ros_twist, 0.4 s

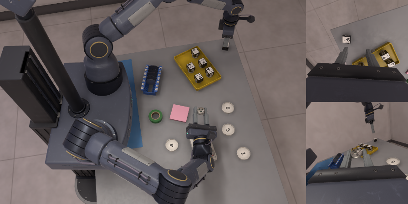R 462 5 147, 0 100 -1, 97 0 -25, 31. L 603 396 113, 0 0 -100, -20 -98 0, 51. Base. Camera 367 -600 1326, -7 48 -87, 100 2 -7

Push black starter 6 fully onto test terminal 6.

right_twist: {linear: {x: 0.000, y: 0.001, z: 0.000}, angular: {x: 0.00, y: 0.00, z: 0.00}}
right_gripper: {position: 0.018}
left_twist: {linear: {x: 0.027, y: 0.096, z: -0.097}, angular: {x: -0.01, y: 0.01, z: -0.06}}
left_gripper: {position: 0.051}
cmd_vel: {linear: {x: 0.000, y: 0.000}, angular: {z: 0.000}}
